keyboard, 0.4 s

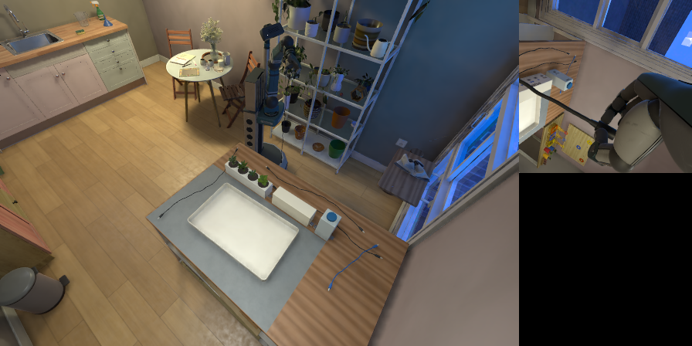R 195 724 1328, -44 43 -79, 90 13 -43, 4, tips 17 30 107, 19 54 108, 7 45 63. Base. Camera 2159, 1 77 63, 100 -2 0

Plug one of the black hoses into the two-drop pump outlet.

> x4 B 17 0 -1.9
